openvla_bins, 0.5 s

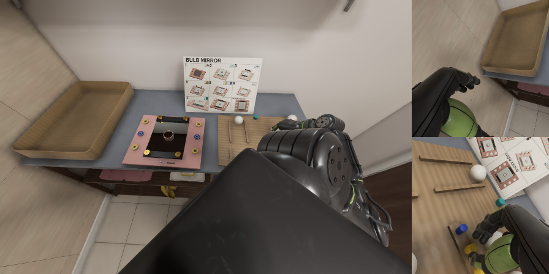R 359 4 685, -1 57 82, -55 -69 47, 20, tips 15 30 125, 23 65 126, 7 64 125, -10 40 66, -22 39 60. L -488 63 162, 0 57 82, 70 59 -41, 96, tips 15 12 123, 21 -106 124, 4 -106 125, -13 -107 122, -28 -104 102. Base. Head -44 55. Camera 619, 0 -57 -82

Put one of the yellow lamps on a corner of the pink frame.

128 135 137 128 128 128 0 128 131 128 128 123 128 128 124 128 128 128 128 128 128 128 128 128 128 128 128 128 255 128 128 128 128 128 128 128 128 128 128 128 128 128 128 128 128 128 128 128 128
